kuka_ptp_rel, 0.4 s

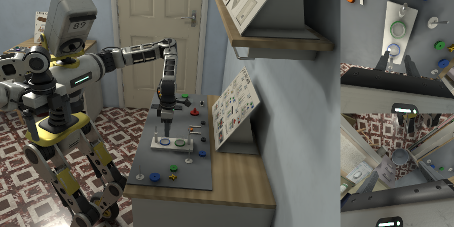R joints -3 115 36 124 -50 100 -133, 278 -292 1080, 0 0 -100, 0 100 0, 110. L joints 104 41 -112 109 -84 74 88, 419 163 857, 0 0 -100, 41 -91 0, 43. Torso joints 337. Base. Camera 922 -746 1539, -41 76 -50, 87 49 2

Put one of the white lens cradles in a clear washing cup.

L: PTP_REL {A1 -3.27, A2 -13.02, A3 3.88, A4 -25.10, A5 4.86, A6 3.65, A7 -11.83}
L: GRIP(20.5)
